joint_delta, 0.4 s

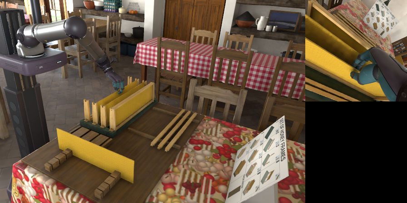R joints -1 76 55 113 51 -74 -51, 435 278 911, 6 -2 -100, 100 -1 6, 5, tips 16 36 124, 24 55 126, 7 56 125, -10 43 56, -22 42 51. Torso joints 824. Base. Camera 1234 -802 1526, -41 79 -45, 88 48 5

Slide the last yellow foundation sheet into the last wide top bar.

R539440562518598462496512t500495500i500508500m500507500r500497507l500497505 B500500500
